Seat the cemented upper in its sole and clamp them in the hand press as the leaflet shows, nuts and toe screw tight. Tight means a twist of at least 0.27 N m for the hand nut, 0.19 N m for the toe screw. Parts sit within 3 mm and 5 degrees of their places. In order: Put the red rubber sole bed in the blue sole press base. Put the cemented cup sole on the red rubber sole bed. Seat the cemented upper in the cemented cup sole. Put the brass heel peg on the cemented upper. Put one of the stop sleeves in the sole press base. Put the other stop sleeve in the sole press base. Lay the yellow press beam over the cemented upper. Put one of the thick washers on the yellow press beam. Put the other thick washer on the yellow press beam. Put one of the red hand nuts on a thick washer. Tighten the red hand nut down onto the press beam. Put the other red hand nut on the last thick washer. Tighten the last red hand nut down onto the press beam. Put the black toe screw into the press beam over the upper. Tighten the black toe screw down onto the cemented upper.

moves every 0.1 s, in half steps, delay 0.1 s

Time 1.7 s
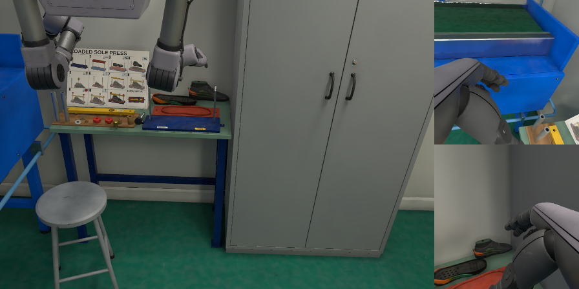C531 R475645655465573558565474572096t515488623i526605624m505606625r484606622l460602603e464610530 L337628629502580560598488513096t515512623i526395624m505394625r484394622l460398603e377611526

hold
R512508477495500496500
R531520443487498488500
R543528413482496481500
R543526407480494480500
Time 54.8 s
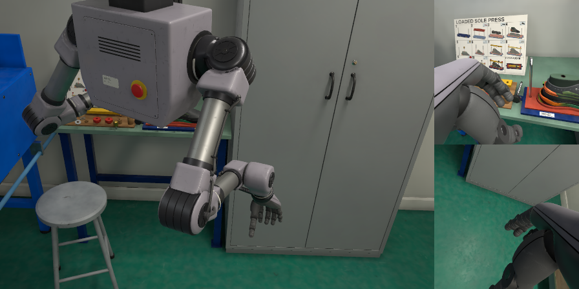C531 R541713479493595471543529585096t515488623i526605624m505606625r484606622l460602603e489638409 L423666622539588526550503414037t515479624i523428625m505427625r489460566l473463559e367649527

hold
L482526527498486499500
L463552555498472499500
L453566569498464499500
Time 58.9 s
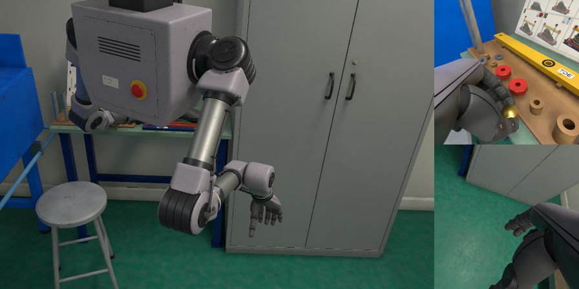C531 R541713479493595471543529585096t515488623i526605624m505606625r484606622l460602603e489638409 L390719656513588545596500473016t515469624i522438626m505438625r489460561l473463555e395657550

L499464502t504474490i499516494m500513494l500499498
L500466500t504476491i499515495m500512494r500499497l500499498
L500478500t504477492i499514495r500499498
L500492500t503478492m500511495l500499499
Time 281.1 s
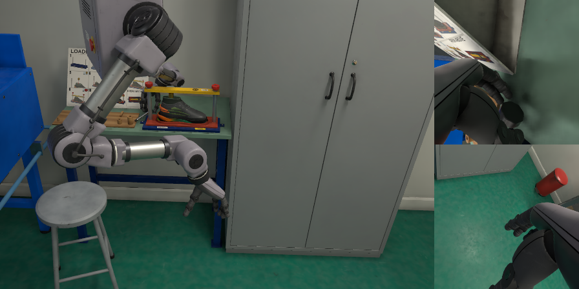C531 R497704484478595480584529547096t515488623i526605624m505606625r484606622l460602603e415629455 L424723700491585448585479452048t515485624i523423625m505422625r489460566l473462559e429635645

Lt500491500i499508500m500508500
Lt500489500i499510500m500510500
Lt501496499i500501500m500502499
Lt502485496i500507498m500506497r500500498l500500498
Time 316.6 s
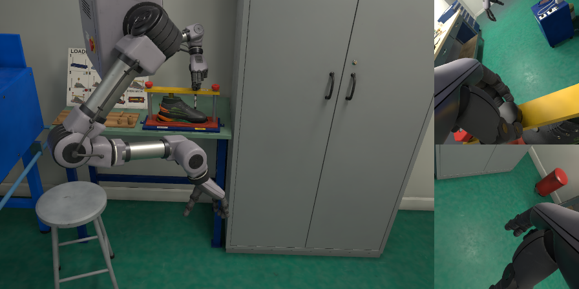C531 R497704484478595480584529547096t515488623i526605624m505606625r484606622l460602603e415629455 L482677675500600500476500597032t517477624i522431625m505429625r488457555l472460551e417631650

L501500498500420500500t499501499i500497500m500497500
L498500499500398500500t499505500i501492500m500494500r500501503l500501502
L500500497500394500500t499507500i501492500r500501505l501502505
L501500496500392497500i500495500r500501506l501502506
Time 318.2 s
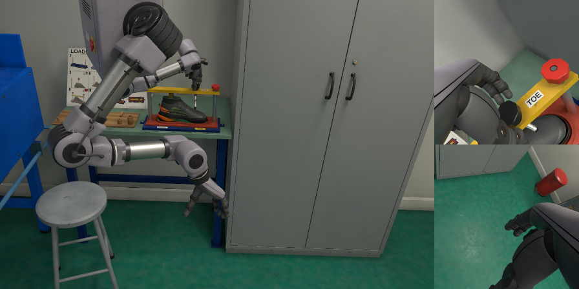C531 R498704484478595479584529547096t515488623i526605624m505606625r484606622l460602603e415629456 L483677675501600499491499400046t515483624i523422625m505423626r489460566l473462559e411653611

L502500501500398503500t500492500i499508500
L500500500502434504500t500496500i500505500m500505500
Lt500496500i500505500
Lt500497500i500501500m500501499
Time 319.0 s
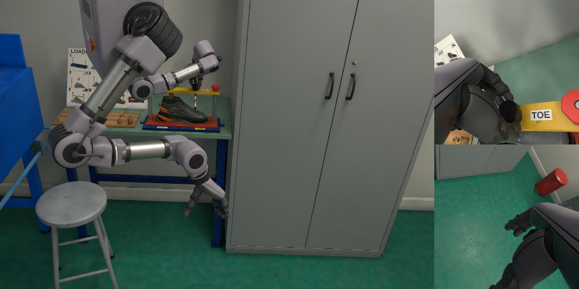C531 R498704484478595480584529547096t515488623i526605624m505606625r484606622l460602603e415629455 L483677676500600500543500410031t515475624i523429626m505428626r489460566l473462559e431653608

L497500498499602502500t503470489l500500497
L497500498500606500500t502472490i499515496m500516494r500500497
L497500498501608498500t501474491i499514496m500515495r500500497l500500498
L498500499498606499500t500477493i499512497m500513496l500500498
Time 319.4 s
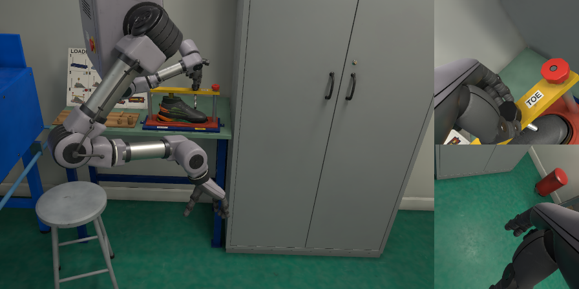C531 R497704484478595480584529547096t515488623i526605624m505606625r484606622l460602603e415629455 L483677675499600500475500403027t516473624i522432625m505430625r489460562l473462556e413653610

L498500499498608499500t500480494i499510498m500511497r500500497l500500498
L497500500498606499500t500483495i499508498m500509497l500500498
L497500500498610499500t499486496i500506498m500507497r500499497l500499498
L497500500498608499500t499488497i500505499m500506498l500499498
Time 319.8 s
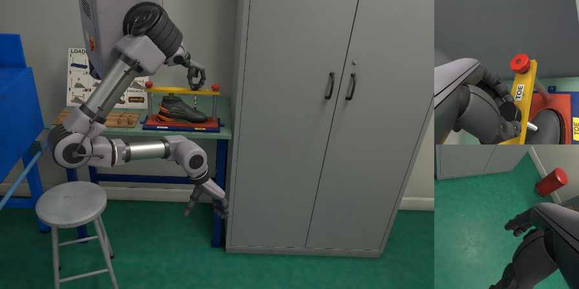C531 R497704484478595480584529547096t515488623i526605624m505606625r484606622l460602603e415629455 L483677675499600500416499446028t516474624i522433625m505431625r489460559l473462554e389641629

L497500500498606499500t499489497i500504499r500499498l500499498
L498500503498608499500t499485496i500506499m500507498r500499499
L499500504498608499500t500484496i500507499m500508498r500499499l500499499
L499500504498606499500t499482495i499508498m500509497r500499499
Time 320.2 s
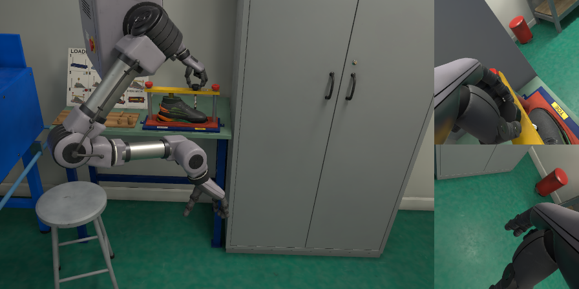C531 R497704484478595480584529547096t515488623i526605624m505606625r484606622l460602603e415629455 L482677675499600501402499519028t516475624i522433625m505431625r488458556l473461552e384623649

L500500503498606499500t499481495l500499499
L502500504498608499500t499482495
L502500504498608499500t499483495
L505498504500602500500t499487497i500506499m500507498
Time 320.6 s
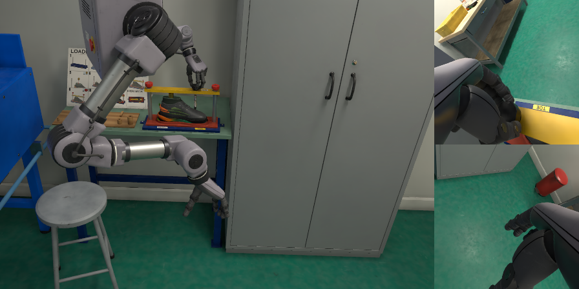C531 R497704484478595480584529547096t515488623i526605624m505606625r484606622l460602603e415629455 L482677675500600501440500580027t516474624i522433625m505431625r488457556l472460551e400627652

L506498502499568502500t500496499i500502499m500502499
L506498499499530502500t500501500i500500499m500499500
Li500499500
L503498500500496500500t499500500m500499500
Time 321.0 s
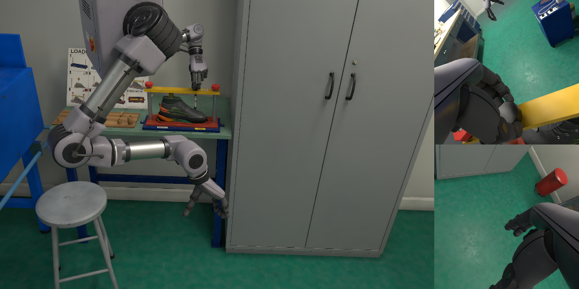C531 R497704484478595480584529547096t515488623i526605624m505606625r484606622l460602603e415629455 L482677675500600500475500597030t517476624i522432625m505430625r488457556l472460551e417631650

L503500500500460500500t499500500i500499500m500499500
L501500498500420500500t499502500i500497500m500497500
L498500499500398500500t499506500i501492500m500493500r500501503l500501503
L500500497500394500500t499507500i501492500m500494500r500502506l500501504
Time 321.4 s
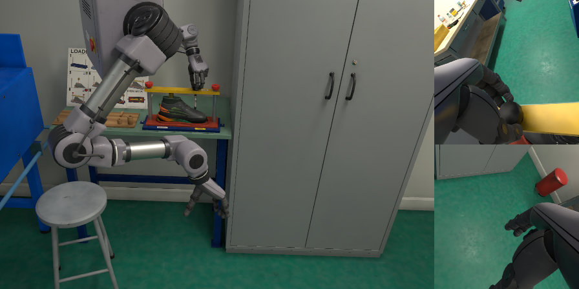C531 R497704484478595480584529547096t515488623i526605624m505606625r484606622l460602603e415629455 L482677675499600500443499582035t516479624i523429625m505428625r488457556l472460551e408629652

L502500497500394497500t499505500i500495500r500502508l500501505
L502500497500394497500t499501500m500499500l500501505
L502500497500392497500r500501504l500501504
L502500497501392496500t500499500l500501503
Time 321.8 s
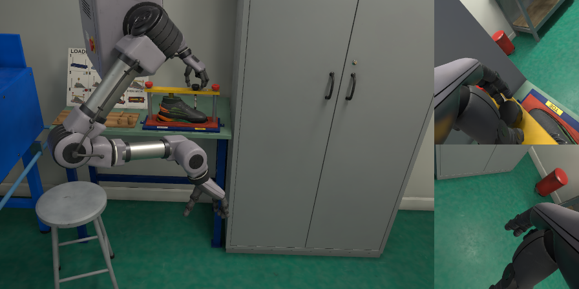C531 R497704484478595480584529547096t515488623i526605624m505606625r484606622l460602603e415629455 L482677675498600500402498521046t515484624i523423625m505423625r489460564l473462557e387622652

L502500497502394497500r500500502
L503500500501394498500
L503500500503392500500
L503500500503392500500
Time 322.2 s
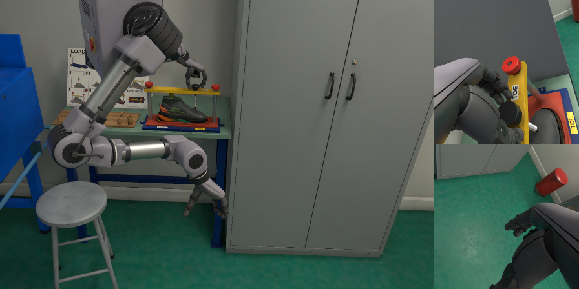C531 R497704484478595480584529547096t515488623i526605624m505606625r484606622l460602603e415629455 L483677675500600499414499449046t515483624i523423625m505423625r489460566l473462559e384634637

L503500500502392501500
L502500501500392503500
L502500501500392503500
L500500500500392503500t500498500i500502500m500502500
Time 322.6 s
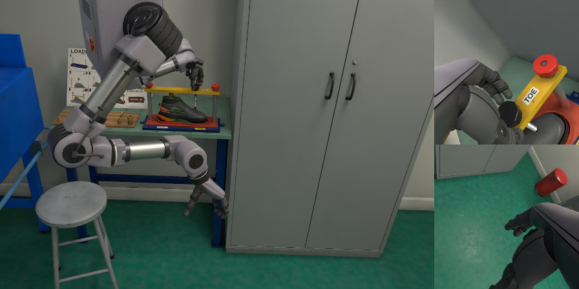C531 R497704484478595480584529547096t515488623i526605624m505606625r484606622l460602603e415629456 L483677675501600499473499404046t515483624i523423625m505423625r489460566l473462559e404651615

L500500500500394503500t500495500i500505500m500505500
L502500501502398504500t500492500i499508500m500508500
L502498501502432504500t500495500i500505500m500505500
Lt500496500i500505500m500505500
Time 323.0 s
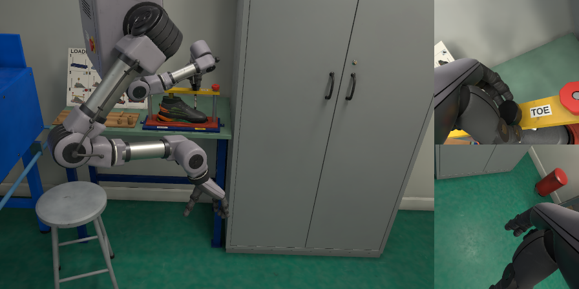C531 R497704484478595480584529547096t515488623i526605624m505606625r484606622l460602603e415629456 L483677676501600500542499409035t515478624i523428625m505428625r489460566l473462559e427653608

Lt500496500i500499500m500500499
Lt501492498i500504499m500505498r500500499
L500502497500506500500t502479494i499511497m500511496r500500497l500500498
L500502497500540500500t502472491i499516496m500516495
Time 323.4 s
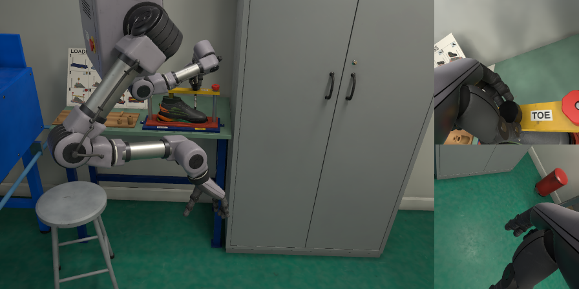C531 R497704484478595480584529547096t515488623i526605624m505606625r484606622l460602603e415629455 L483677676500600500546500411032t515475624i523429625m505428625r489460566l473462559e431652608

L498502499500580500500t502480494i499513497m500513496r500500497l500500497
L497500498500602500500t501478493i499512497m500513496r500500497
L497500498500606500500t501476492i499512497m500513496l500500498
L498500499500608500500t501475491m500514495r500500497l500500498
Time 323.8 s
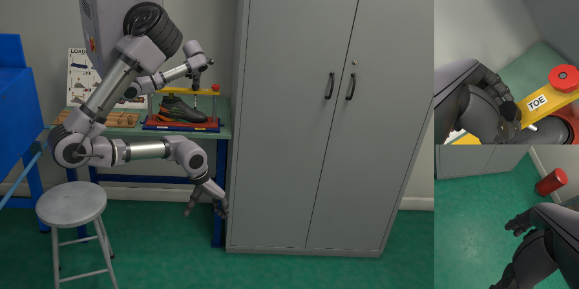C531 R498704484478595480584529547096t515488623i526605624m505606625r484606622l460602603e415629455 L483677675500600500493500400028t516473624i522432625m505430625r489460561l473462556e418654608

L498500499500608500500t500477492m500513496r500499497l500500498
L497500500498606499500t500478493i499510497m500512496l500499498
L497500500498606499500t500480494i499509498m500511497r500499497l500499498
L497500500498606499500t500480494i499508498m500510497r500499498l500499498
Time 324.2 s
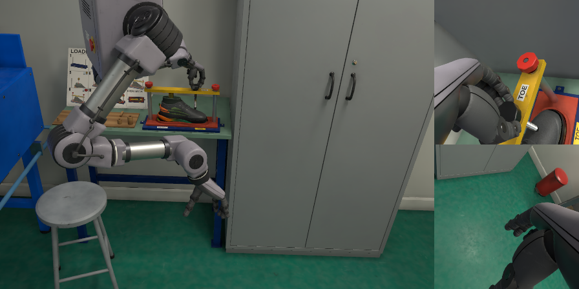C531 R497704484478595480584529547096t515488623i526605624m505606625r484606622l460602603e415629455 L483677675499600500427499431027t516474624i522433625m505430625r488459558l473462553e394645623

L497500500498608499500t500481494i500507498m500509497l500499498
L499500502498606499500t500483495r500499499
L499500502498608499500i500506498m500508497r500499499l500499499
L499500504498608499500l500499499
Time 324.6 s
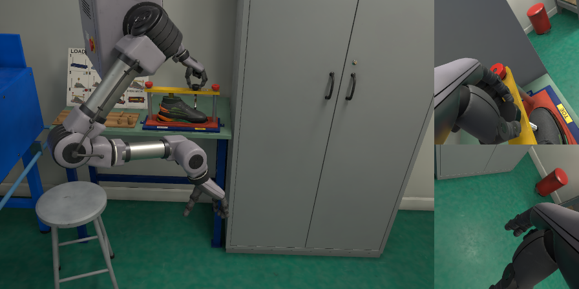C531 R497704484478595480584529547096t515488623i526605624m505606625r484606622l460602603e415629455 L482677675499600501400499500028t516474624i522433625m505430625r488458556l472461551e383626645

L499500504498608499500t500481494i500507498m500509497
L502500504498608499500t499479493i499509498m500510496
L503500502498608499500t499477492i499510497m500512496
L503500502497606500500t499475492i499511498
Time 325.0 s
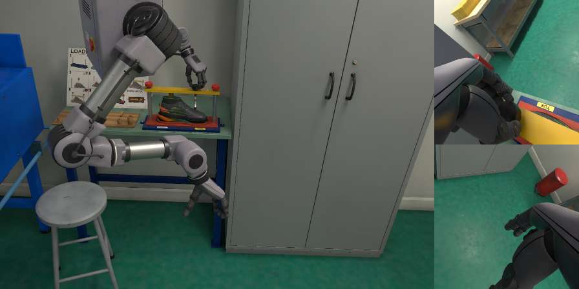C531 R497704484478595480584529547096t515488623i526605624m505606625r484606622l460602603e415629455 L482678675499600501421499561027t516474624i522432624m505430625r488457556l472460550e394624653

L504498501497602500500t499481494i499508498m500509497
L506498499499566502500t500494499i500503500m500503499
L506498499500528500500t501500500i500499500m500500499
Lt500501500m500499500
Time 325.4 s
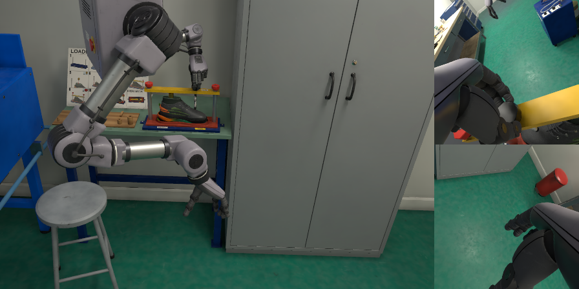C531 R497704484478595480584529547096t515488623i526605624m505606625r484606622l460602603e415629456 L482677676500600500475500597029t517475624i522432625m505430625r488457556l472460550e416631650

L506500499500496500500i500499500
L504500498500460500500t499500499i500499499m500499500
L501500498500420500500t499501500i500497500m500497500
L497500498499398502500t499504500i501493500m500494500r500501503l500501503
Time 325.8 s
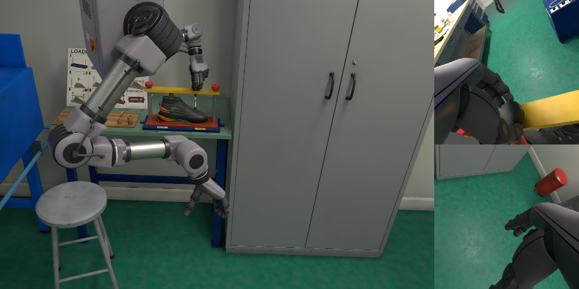C531 R498704484478596480584529547096t515488623i526605624m505606625r484606622l460602603e415629455 L483677675500600501459499591034t516478624i523430624m505429624r488457556l472460550e414631651

L500500497498392499500t499506501r500501505l500501504
L502500497500392497500t499505500r500501505l500501504
L501500498500394497500r500501506l500501505
L502500497500394497500m500499501r500501505l500501504
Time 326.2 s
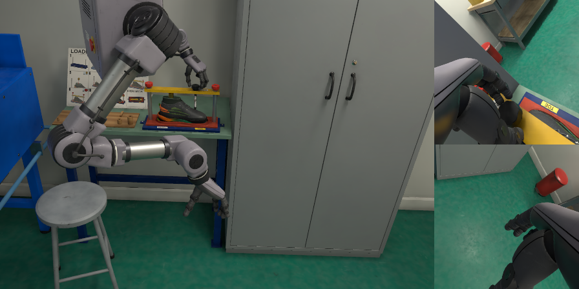C531 R497704484478595480584529547096t515488623i526605624m505606625r484606622l460602603e415629455 L482678675498600500408498539045t515483624i523423625m505423625r488458561l473461555e391623652

L502500497500392497500r500501504l500501504
L502500497502394497500
L504500498501392498500r500501501
L503500500503392500500
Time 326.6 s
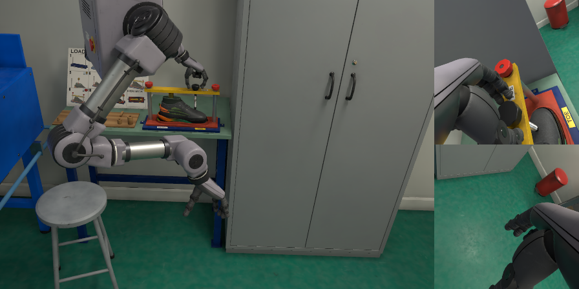C531 R497704484478595480584529547096t515488623i526605624m505606625r484606622l460602603e415629455 L483677675500600499406499466046t515484624i523423625m505422626r489460565l473462559e383629642

L502498501503392500500r500500501
L502498501502390501500
L502500501502392501500
L502502501500394503500
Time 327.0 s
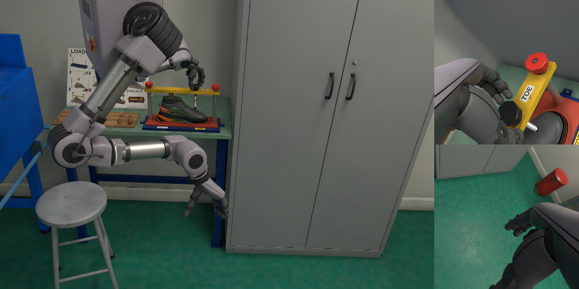C531 R497704484478595479584529547096t515488623i526605624m505606625r484606622l460602603e415629456 L483677675501600499454499411046t515484624i523423625m505422626r489460566l473462559e398648619

L502502501500390503500t500499501i500501501m500502500
L503500500500392503500t500495501i500504501m500505500
L502498501502398504500t500495500m500505499
L500498500502436504500t500495500i499506500m500506500
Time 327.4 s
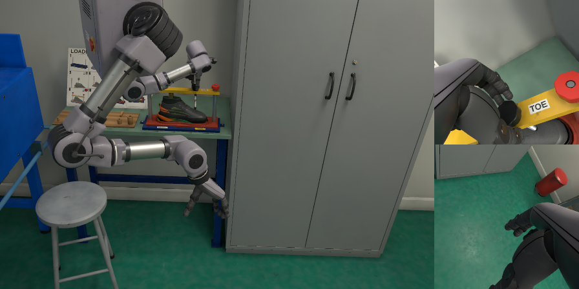C531 R498704484478595480584529547096t515488623i526605624m505606625r484606622l460602603e415629456 L483678675501600499527499404041t515482625i523425626m505426626r489460566l473462559e422653608

L500498500500472503500t500495500i499507500m500505500
Lt500496500i499507500m500499500
Lt500495500i500501500m500499500
L500502497500508500500t500499499i500504499m500502499
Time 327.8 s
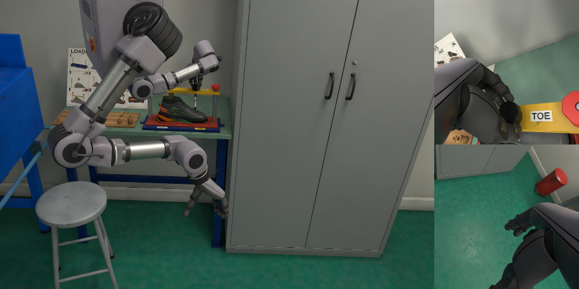C531 R497704484478595480584529547096t515488623i526605624m505606625r484606622l460602603e415629455 L483677676500600500546500411033t515477625i523430626m505427626r489460566l473462559e431652608

L500502497500544500500t501485496i499511497m500510497r500500498l500500499
L498502499500582500500t503472490i498519494m500517494r500500497l500500497
L497502498500606500500t504463484i498522492m500520492
L495500496500610500500t503464485i498520493r500500497
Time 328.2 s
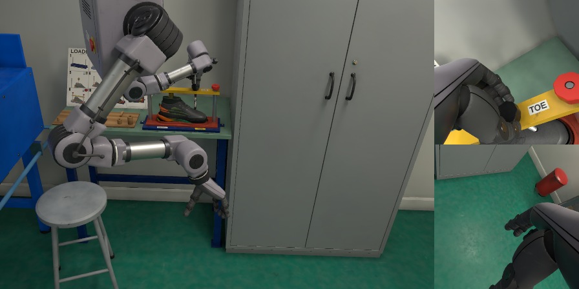C531 R498704484478595480584529547096t515488623i526605624m505606625r484606622l460602603e415629455 L484677676500600500510500401027t516474624i522433625m505430625r489460564l473462557e423653608

L497500498500610500500r500500497l500500498
L496500499500612500500m500518493l500500498
L496500499500612500500r500500497l500500498
L497500500500612500500l500499498
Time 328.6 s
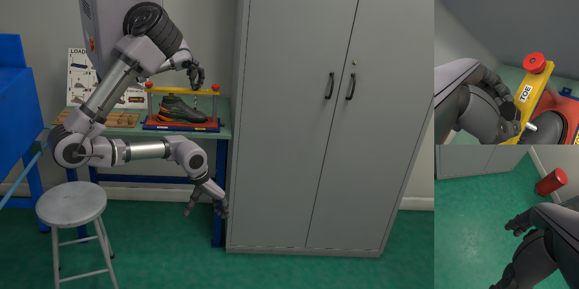C531 R497704484478595480584529547096t515488623i526605624m505606625r484606622l460602603e415629455 L483678675499600500438499422026t516473624i522433625m505431625r489460561l473462555e399649619

L496500502498612499500
L496500502498612499500t502464485r500499497l500499498
L498500503498612499500
L499500504498604499500
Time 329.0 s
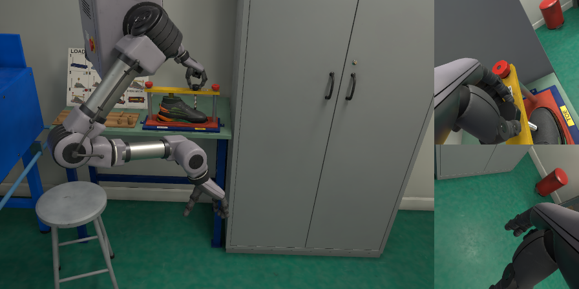C531 R497704484478595480584529547096t515488623i526605624m505606625r484606622l460602603e415629455 L482678675499600501401499489026t516473624i522434625m505431625r488459558l473461553e383629642

L500500503498568496500r500499499l500499499
hold
hold
L503500502
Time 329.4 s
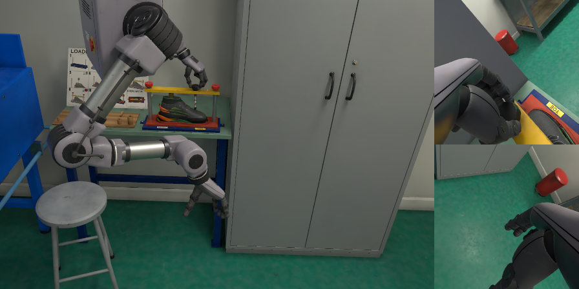C531 R497704484478595480583529547096t515488623i526605624m505606625r484606622l460602603e415629455 L482678675500600500404500528026t516473624i522434625m505431625r488458556l472460551e385621652

L503500502500504500500
L503498502500520500500
L503498502500534500500
L503498502500528500500
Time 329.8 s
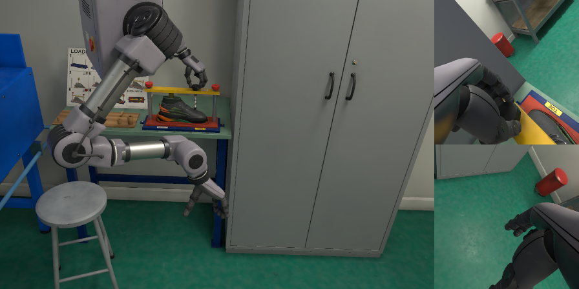C531 R497704484478595480584529547096t515488623i526605624m505606625r484606622l460602603e415629455 L482678675499600500407499536026t516473624i522434625m505431625r488458556l472460551e387621652

L503498502500514497500
Lt500464484r500499499
hold
L504500501500504500500
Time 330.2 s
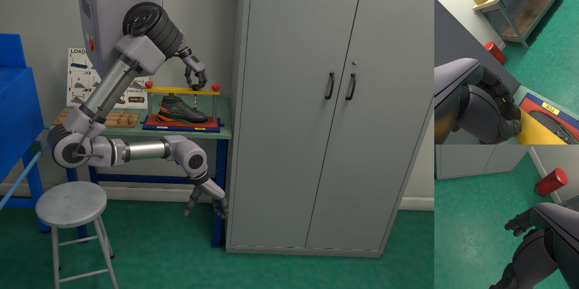C531 R497704484478595480584529547096t515488623i526605624m505606625r484606622l460602603e415629455 L482678675500600500410500544026t517473624i522434625m505431625r488457556l472460551e389622653

L503500502500520500500
L503498502500534500500
L504498501500530500500
hold
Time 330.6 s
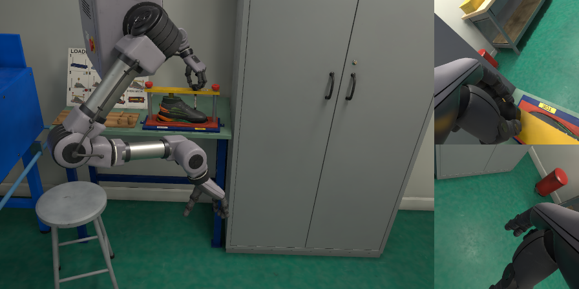C531 R497704484478595480584529547096t515488623i526605624m505606625r484606622l460602603e415629455 L482678675500600500417500556026t517473624i522434625m505431625r488457555l472460551e392623653

Lt498465485i499518494
hold
L506500502501504498500
L505500504501522498500
L505498504501536498500
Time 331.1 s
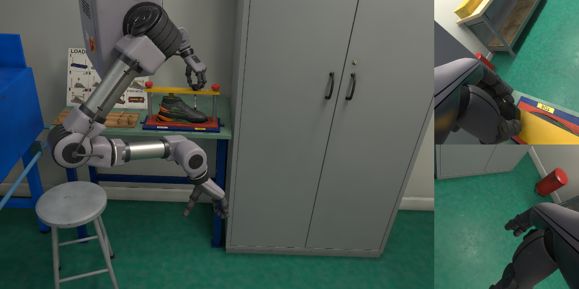C531 R497704484478595480584529547096t515488623i526605624m505606625r484606622l460602603e415629455 L482678675499600500419499559025t517473624i522434625m505431625r488457555l472460551e394624653

L506498502500530500500
hold
hold
Lt496464484
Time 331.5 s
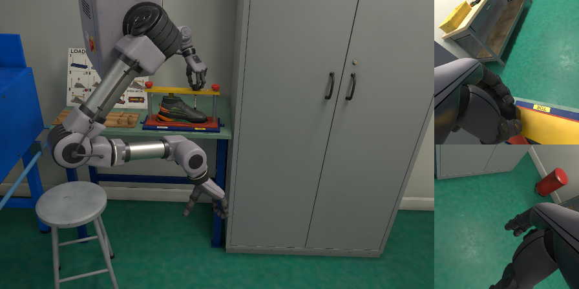C531 R497704484478595480584529547096t515488623i526605624m505606625r484606622l460602603e415629455 L482678675499600500430499571025t518473624i522434625m505431624r488457555l472460551e399626652

Lt498473490i499513496m500513496
Lt498490498i500505499m500504499
Lt500501500i500499500m500499500
hold
Li500499500m500499500
Lt499499500i500499500m500499500
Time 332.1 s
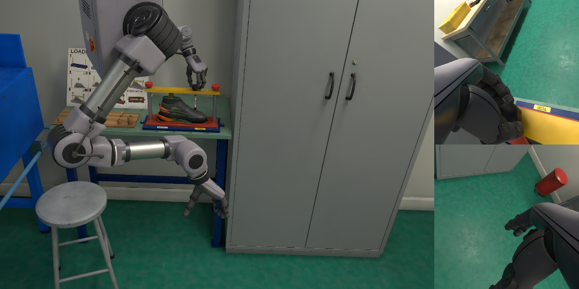C531 R497704484478595480584529547096t515488623i526605624m505606625r484606622l460602603e415629455 L482678675499600500431499572030t519477624i522433625m505430625r488457555l472460551e399626652

Lt499501499i500497500m500497500
Lt498506499i501493500m500493500r500501503l500501502
Lt497509499i501491500m500491500r500503506l500501504
L500500500t496508500m500494500r500502507l500501504
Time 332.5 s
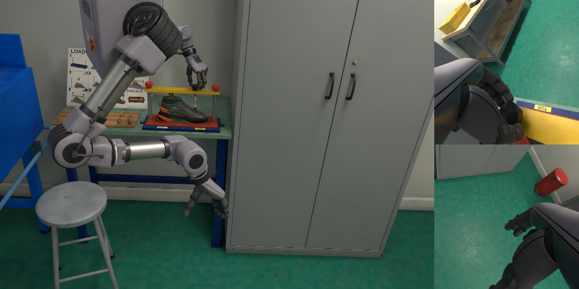C531 R497704484478595480584529547096t515488623i526605624m505606625r484606622l460602603e415629455 L482677675500600500431500572038t517480624i523428625m505426625r488458557l472461552e400627652

Lt498503500i500497500m500498500r500502506l500501505
Lt499499500m500501500r500500505l500501504
Lt500498500l500501503
Lt500498501r500500502
